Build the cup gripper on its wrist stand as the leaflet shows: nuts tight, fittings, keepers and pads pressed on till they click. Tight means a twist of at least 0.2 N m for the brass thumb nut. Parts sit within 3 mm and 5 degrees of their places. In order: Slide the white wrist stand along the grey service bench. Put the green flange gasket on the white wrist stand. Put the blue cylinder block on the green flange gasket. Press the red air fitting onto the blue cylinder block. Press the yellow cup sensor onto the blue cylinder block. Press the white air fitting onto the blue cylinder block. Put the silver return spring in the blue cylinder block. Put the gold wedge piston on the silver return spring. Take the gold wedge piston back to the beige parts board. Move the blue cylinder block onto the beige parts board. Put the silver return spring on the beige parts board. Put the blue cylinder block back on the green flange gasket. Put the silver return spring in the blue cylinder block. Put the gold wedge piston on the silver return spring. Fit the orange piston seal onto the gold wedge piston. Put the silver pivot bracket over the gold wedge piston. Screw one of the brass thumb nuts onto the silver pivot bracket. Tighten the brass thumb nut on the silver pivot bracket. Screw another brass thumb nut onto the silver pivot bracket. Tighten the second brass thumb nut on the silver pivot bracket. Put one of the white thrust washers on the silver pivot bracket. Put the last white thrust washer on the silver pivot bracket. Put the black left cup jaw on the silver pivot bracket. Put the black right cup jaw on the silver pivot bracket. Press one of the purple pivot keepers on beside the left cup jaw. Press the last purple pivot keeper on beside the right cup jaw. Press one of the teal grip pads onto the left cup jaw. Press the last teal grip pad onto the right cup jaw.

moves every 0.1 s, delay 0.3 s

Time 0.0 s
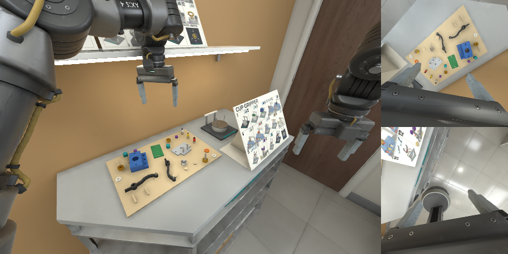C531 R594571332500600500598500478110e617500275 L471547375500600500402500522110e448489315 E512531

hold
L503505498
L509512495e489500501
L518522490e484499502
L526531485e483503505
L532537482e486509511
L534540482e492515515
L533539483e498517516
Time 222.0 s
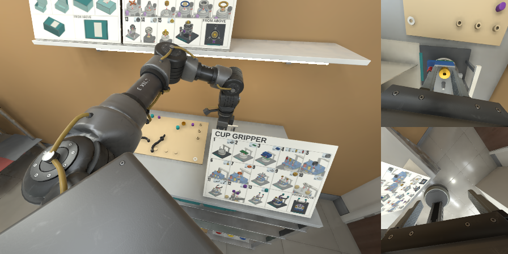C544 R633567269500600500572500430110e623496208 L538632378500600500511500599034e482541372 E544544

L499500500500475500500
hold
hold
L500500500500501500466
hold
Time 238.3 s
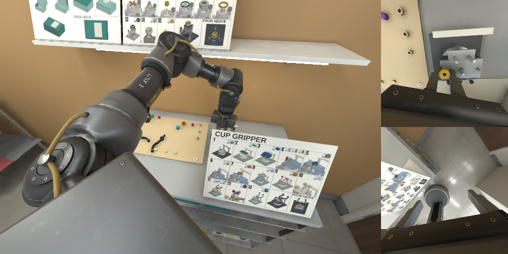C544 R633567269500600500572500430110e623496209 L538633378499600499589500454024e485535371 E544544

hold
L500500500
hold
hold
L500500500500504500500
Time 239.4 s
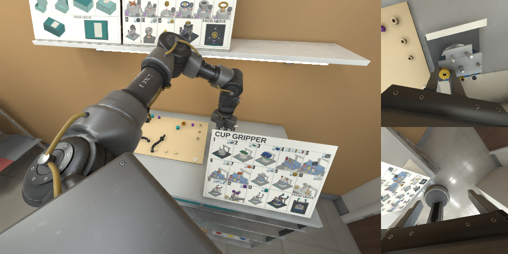C544 R633567269500600500572500430110e623496209 L538633378499600500580500440025e484535371 E544544

L500500500500502500500
hold
hold
L500500500500504500500
L500500500500506500500
L500500500500507500500
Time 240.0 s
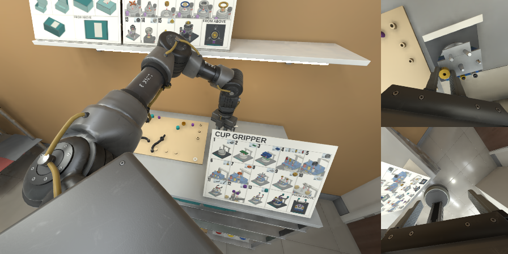C544 R633567269500600500572500430110e623496208 L538633378499600500576500435025e485534371 E544544

L500500500500507500500
L500500499500505500500
Le499503501
hold
hold
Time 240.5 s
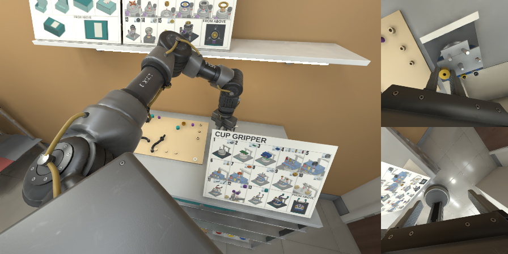C544 R633567269500600500572500430110e623496209 L538633378499600500569500428025e485534370 E544544

hold
hold
L500500500500504500500
L500500500500507500500
L500500500500508500500
L500500500500508500500
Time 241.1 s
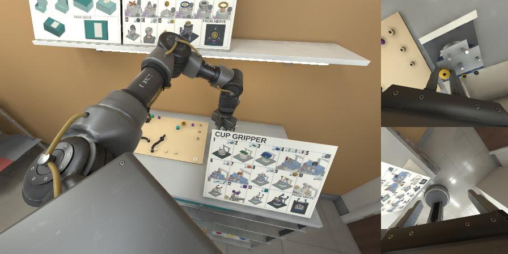C544 R633567269500600500572500430110e623496208 L538633378499600500569500427025e485535371 E544544

L500500500500508500500
L500500499500508500500e499504501
L499500499500508500500
L499500500499508500500
L500500500499509500500
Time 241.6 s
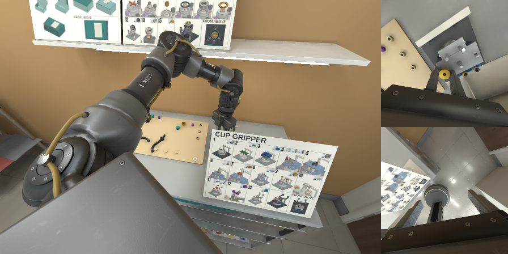C544 R633567269500600500572500430110e623496208 L538633378499600500559500419024e485534370 E544544

L500500500500508500500
L500500500500506500500
hold
hold
L500500500500501500515
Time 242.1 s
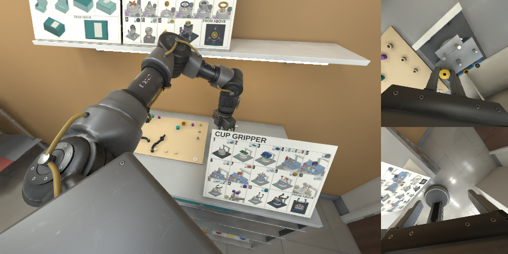C544 R633567269500600500572500430110e623496209 L538633378499600499547500412024e485535371 E544544

L500500500500501500509
hold
hold
hold
hold
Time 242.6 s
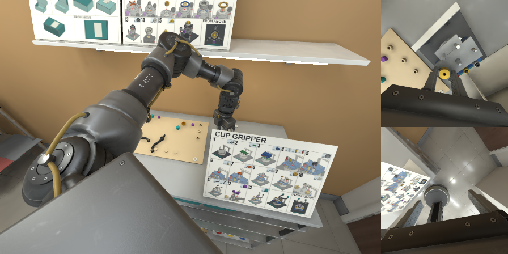C544 R633567269500600500572500430110e623496209 L538633378499600499546500411034e485535371 E544544

L499490500
L498481500501499500500
L492479500503495499500
L483485500505490498500
L470494502508483497500
L461502505510478496500
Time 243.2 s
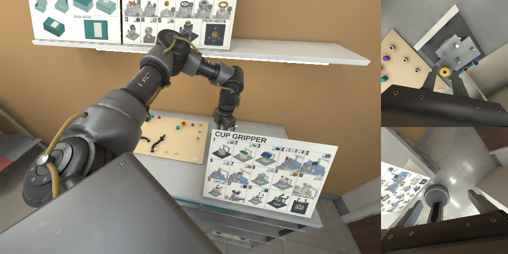C544 R633567269500600500572500430110e623496208 L538628378499600500547500411033e482531371 E544544

L455513510506474496500
L455521516501473497500
L457526523498472498500
L461526529497472498504
L464524534497472498500
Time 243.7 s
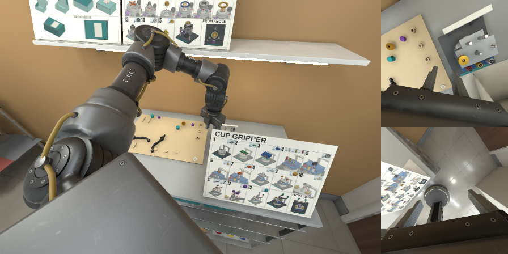C544 R633567269500600500572500430110e623496209 L523628380503599512571507430033e466532374 E544544

L466520538498471498500
L469517540498471497500
L471516543498471498500
L475514544497472499500
L480511543496473500500
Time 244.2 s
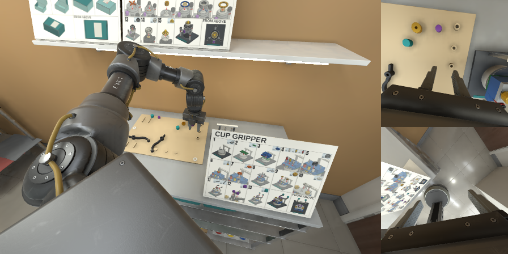C544 R633567269500600500572500430110e623496208 L502641398501600508598501478037e448544377 E544544

L485508536496477500500
L489506527497483500500
L493504516498490500500
L495501509499494500500
L498500504
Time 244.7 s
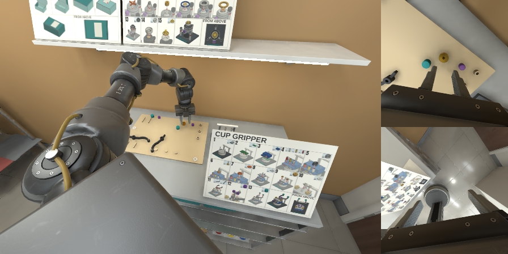C544 R633567269500600500572500430110e623496208 L491647418500600502597499523037e453551377 E544544

hold
hold
hold
L500505499
L499511499
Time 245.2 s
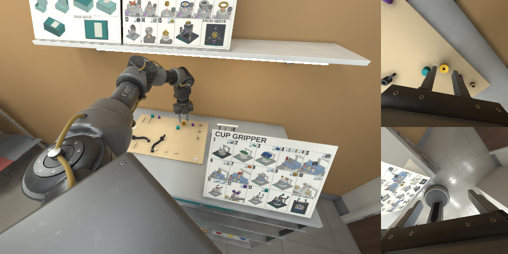C544 R633567269500600500572500430110e623496208 L489648422500600500595500531037e455552377 E544544

L499514499
L499513500
L500510500
L500506499
hold
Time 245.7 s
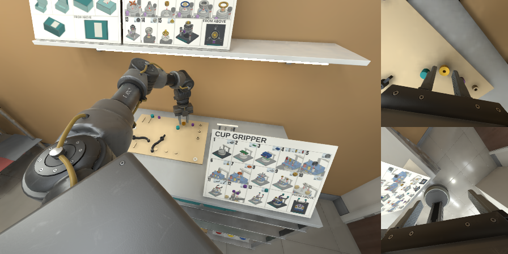C544 R633567269500600500572500430110e623496208 L489653422500600500595500531037e456555377 E544544

hold
L500500500
L500500500500500500463e502497501
hold
hold
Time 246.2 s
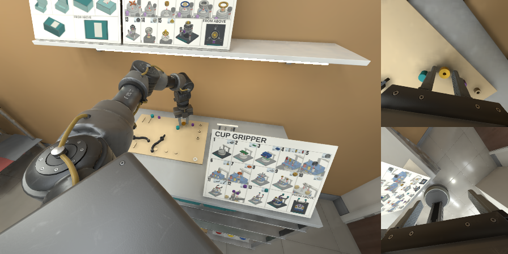C544 R633567269500600500572500430110e623496209 L489654422500600500595500531037e456556377 E544544

hold
hold
hold
L500491497500499500500
L501482491501497500500
L504479478503492499500
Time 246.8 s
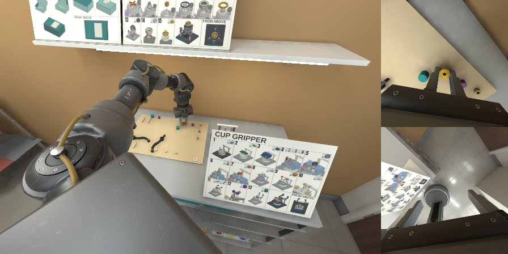C544 R633567269500600500572500430110e623496208 L489654422500600500595500531024e456556377 E544544

L506480464505487499500
L512481454505484498500
L518481451503483498500e483489498
L525482451501482498500e500490499
L533482454500481498500
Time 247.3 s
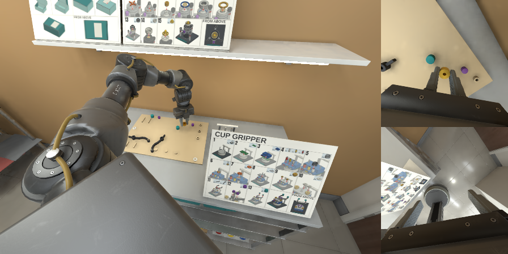C544 R633567269500600500572500430110e623496208 L491646411501600506590497543024e446551377 E544544

L539483459500481499500
L544481465501481498500
L547481470501482498500e544485501
L549478475501482498500e548479498
L548474482501483498500e548472494
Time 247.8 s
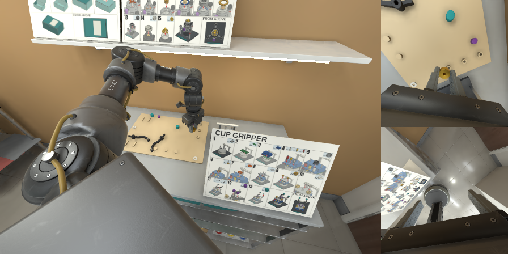C544 R633565269500600500572500430110e622495209 L508635387502599510569491572024e450544377 E544544

L547472486501484498500e546471490
L550477490501484497500e548478488
L554488492500483497500e553486485
L556499493497482498500e556496483
L553506495493482500500e554507482
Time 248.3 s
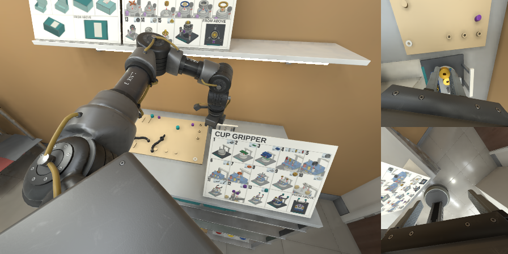C544 R633567269500600500572500430110e623496209 L530625378503599513547488587024e469535374 E544544

L543509496491486501500e544513484
L530509497491490500500
L516508498495494500500
L505507499498498500500
L500504500
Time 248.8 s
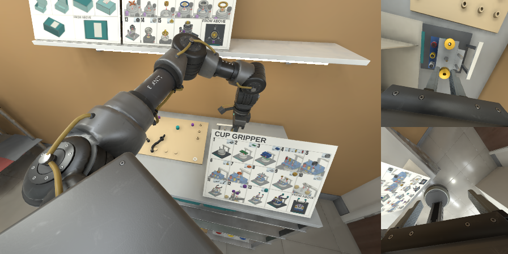C544 R633567269500600500572500430110e622496209 L556626375500600502519498598024e498536365 E544544

hold
hold
hold
L500500500
hold
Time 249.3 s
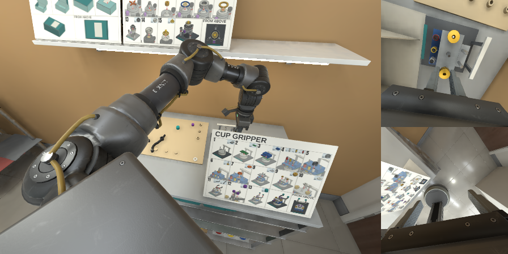C544 R633567269500600500572500430110e623496209 L558628374500600500517500598024e501538364 E544544

L500501500
L500503500
L500505500
L500505500
L500505500
L500505500
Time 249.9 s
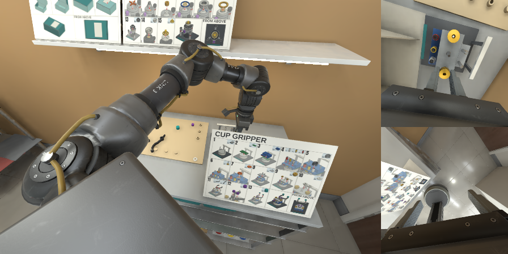C544 R633567269500600500572500430110e623496209 L558629374500600500518500598024e501539364 E544544

L500504500
L500503500
hold
hold
hold
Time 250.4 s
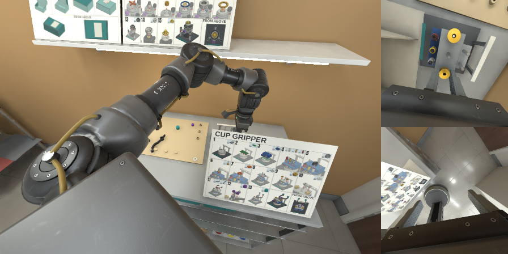C544 R633567269500600500572500430110e623496208 L558631375500600500518500598024e502540364 E544544

hold
L500501499500523500500
L500501499500546500500
L500501499500557500500e503487496
L500501499500559500500
L500501499500560500500e501493498
L500500499500556500500e501501500
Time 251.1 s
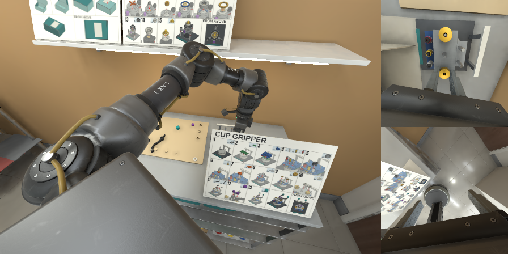C544 R633567269500600500572500430110e623496209 L558632375500600500554500584024e502537363 E544544

L500500499500544500500
L500500499500530500500
L500500499500522500500
L500500499500520500500e501502500
L500500499500519500500
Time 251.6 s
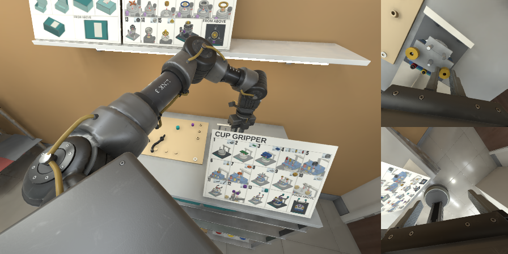C544 R633567269500600500572500430110e623496208 L558632374500600500599500514024e503536362 E544544

L500500499500522500500
L500500499500535500500e500504501
L500500499500546500500
L500500499499541500500
L500500499500529500500e499502501
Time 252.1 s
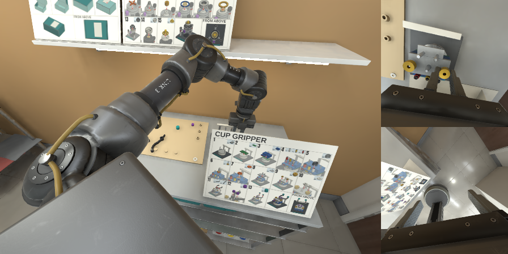C544 R633567269500600500572500430110e623496208 L558632375500600500597500476024e503535362 E544544

L500500499500521500500
L500500499500520500500
L500500499500519500500
L500500499500522500500e500504501
L500500499500535500500
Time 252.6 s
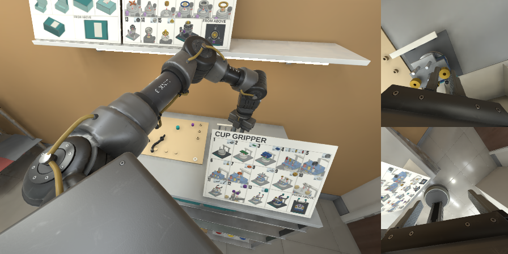C544 R633567269500600500572500430110e623496208 L558632374500600500563500423024e503535362 E544544

L500500499499549500500e502500499
L499500499500557500500e501501500
L500500499500556500500
L500500499500543500500e500500500
L500500499500529500500e500504501
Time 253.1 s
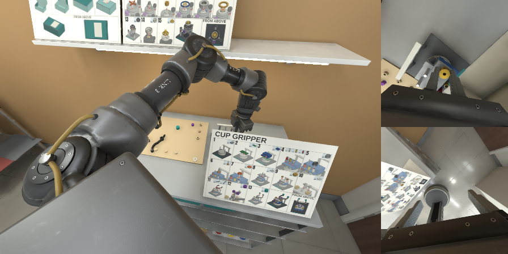C544 R633567269500600500572500430110e623496208 L558632375500600500507500400024e503535362 E544544

L500500499500521500500
L500500499500520500500
L500500499500520500500e501502500
L500500499500518500500
L500500499500511500500
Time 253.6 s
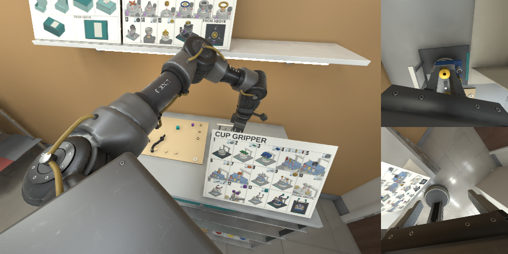C544 R633567269500600500572500430110e623496208 L558632374500600500450500413024e503536362 E544544

hold
hold
L500500499500500500515
L499500499500500500510
hold
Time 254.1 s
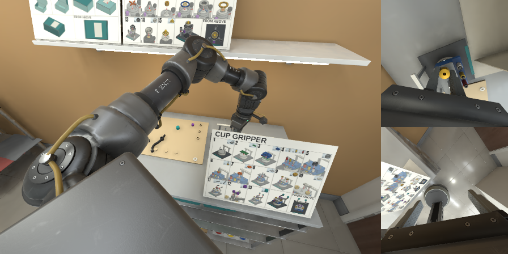C544 R633567269500600500572500430110e623496208 L558632374500600500430500428024e503536362 E544544

hold
L500500501500496500500
L500500501500477500500
L500500500500455500500
L500500500499444500500
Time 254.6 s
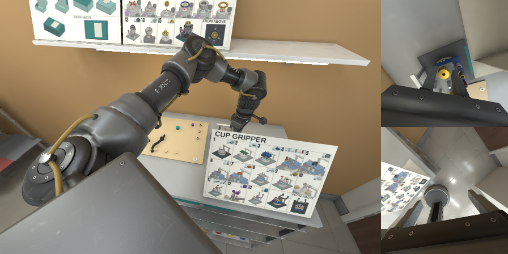C544 R633567269500600500572500430110e623496209 L558632374500600500430500428034e503536363 E544544

L500500501500441500500
L500500500500441500500
L500500499500442500500e500507501
L500500500500441500500e500501500
L500499500500441500500e500500500
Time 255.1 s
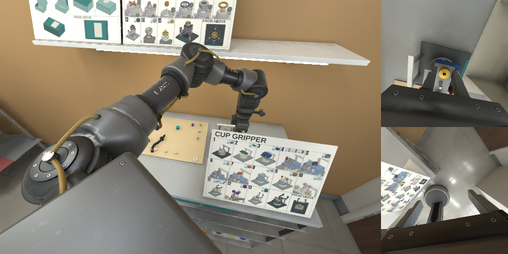C544 R633567269500600500572500430110e623496208 L558632375500600500495500400034e501541364 E544544

L500499500500441500500e500500500
L500500500500442500500e500499500
L500500500500442500500e502500499
L500500500500441500500e502500499
L500500499500441500500e500500500
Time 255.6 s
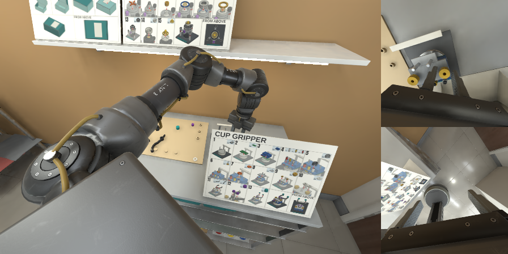C544 R633567269500600500572500430110e623496209 L558632375500600500589500454034e501542365 E544544

L499500499500441500500e500500500
L499499500500441500500e500500500
L500499500500441500500e501498499
L500500500500441500500e501498499
L500500500500441500500
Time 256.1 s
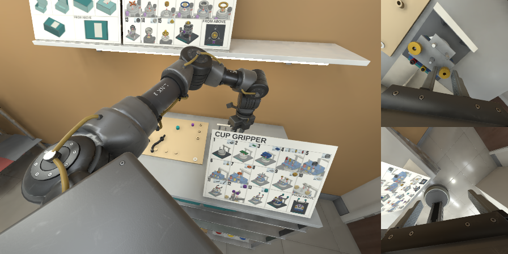C544 R633567269500600500572500430110e623496209 L558632374500600500585500553034e501542365 E544544

L500500500500442500500e501503500
L499500500500441500500e500500500
L499500500500441500500e502499499
L500500500500445500500
L500500500500464500500e500501500
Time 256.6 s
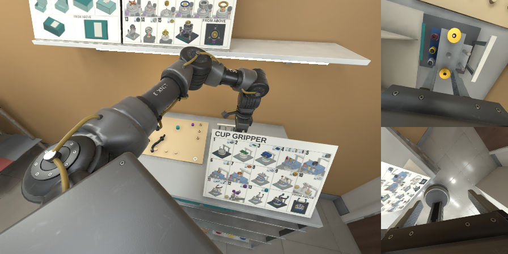C544 R633567269500600500572500430110e623496209 L558632375500600500508500600034e501543365 E544544

hold
L500499500
L500499499500500500466
hold
hold
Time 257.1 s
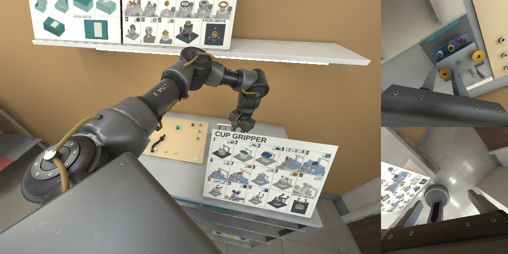C544 R633567269500600500572500430110e623496209 L558632375500600500439500579034e501542364 E544544

hold
hold
hold
L500500500500504500500
L500500500499523500500
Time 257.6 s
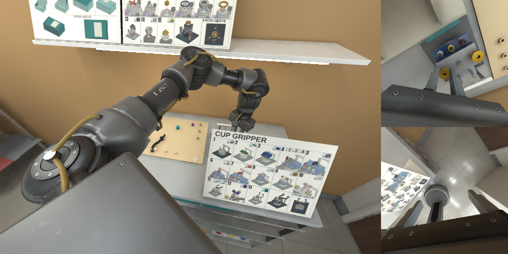C544 R633567269500600500572500430110e623496208 L558632374500600500439500579025e501542364 E544544

L500500500499544500500
L500500500500556500500
L500500500500558500500
L501500499500559500500e503486496
L500500499500559500500
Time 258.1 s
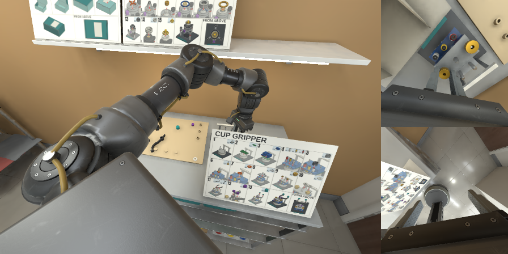C544 R633567269500600500572500430110e623496209 L558632375500600500475500597025e502541364 E544544

L500500499500559500500e503492497
L500500499499558500500e501498499
L500500499499559500500e501502500
L500500499500560500500e500500500
L500500499500559500500e501502500
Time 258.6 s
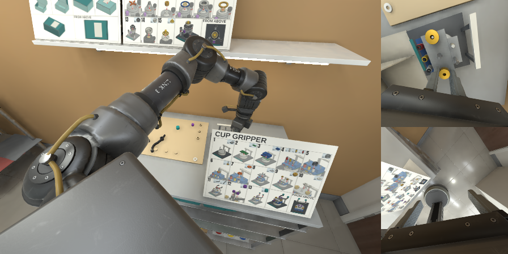C544 R633567269500600500572500430110e623496208 L558632375500600500577500563025e503536362 E544544

L500500499500559500500
L500500499500559500500e500500500
L500500498500559500500e499502501
L499500499500558500500e499502501
L499500499500559500500e501501500
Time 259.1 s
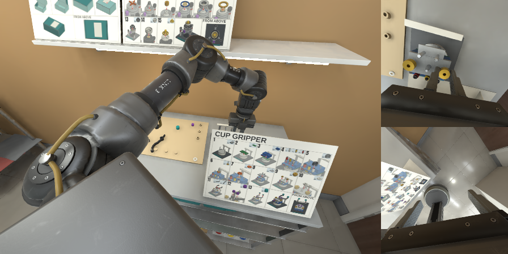C544 R633567269500600500572500430110e623496208 L558632375500600500597500474025e503535362 E544544

L499500499500559500500e501501500
L499500499500559500500e501501500
L499500499500559500500e500500500
L499500499500558500500e500500500
L499500499500558500500e501501500
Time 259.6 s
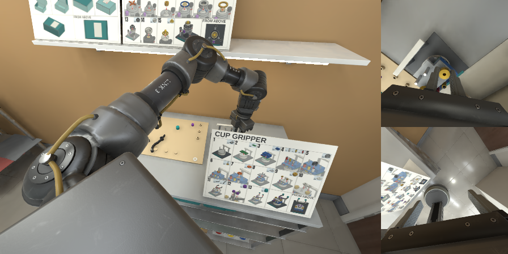C544 R633567269500600500572500430110e623496208 L558632375500600500527500404025e503536362 E544544

L499501500500555500500e499502501
L499500500500536500500
hold
L499500500500503500500
hold
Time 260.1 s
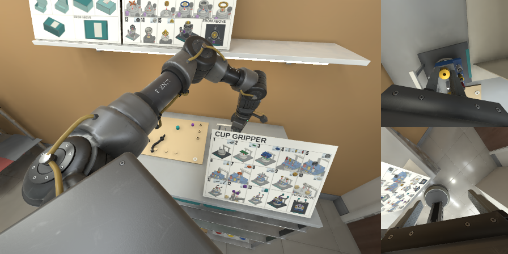C544 R633567269500600500572500430110e623496209 L558632375500600500432500427025e503536362 E544544

hold
L499500500500499500514
L499500500500499500509
hold
hold
hold
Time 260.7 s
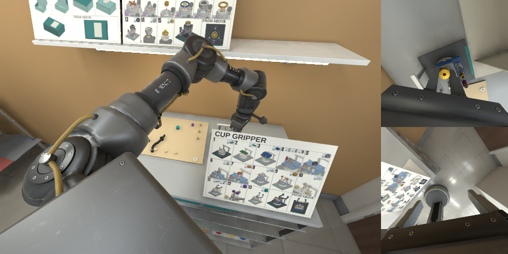C544 R633567269500600500572500430110e623496209 L558632375500600500430500428025e503536362 E544544

hold
hold
L500500500
L500500500500488500500
L500500500500466500500
L500500500500449501500
